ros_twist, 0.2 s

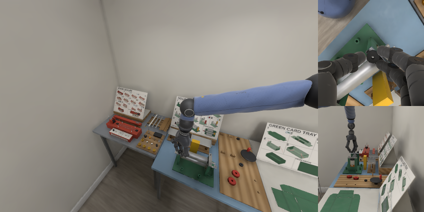R 583 79 176, -1 0 -100, 71 70 0, 20, tips 0 -22 176, 15 21 178, -15 22 179. Base. Camera 138 34 829, 75 35 -56, 42 -91 0

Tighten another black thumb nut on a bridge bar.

twist: {linear: {x: 0.003, y: -0.002, z: -0.002}, angular: {x: 0.01, y: 0.00, z: 1.76}}
gripper: {position: 0.029}
thumb: {thumb_x: 0.000, thumb_y: -0.010, thumb_z: 0.000}
index: {index_x: 0.000, index_y: 0.020, index_z: -0.005}
middle: {middle_x: 0.000, middle_y: 0.011, middle_z: -0.005}
cmd_vel: {linear: {x: 0.000, y: 0.000}, angular: {z: 0.00}}
